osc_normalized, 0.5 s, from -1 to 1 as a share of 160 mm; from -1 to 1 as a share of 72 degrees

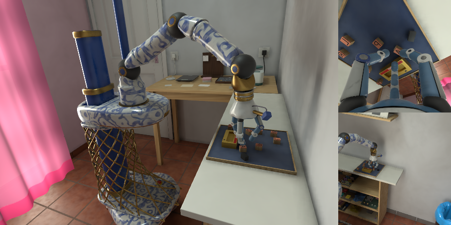R 625 -157 57, 7 3 -100, -94 -33 -8, 27, tips 0 -22 146, 19 11 147, -19 11 147. Base. Camera 667 -813 418, -42 83 -37, 91 42 -8

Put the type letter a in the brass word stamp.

[0.039, -0.018, -0.119, 0.004, 0.003, -0.005, 0.71, 0.000, 0.034, -0.002, -0.026, -0.017, 0.000, 0.027, -0.017, -0.002, 0.000, 0.000, 0.000]
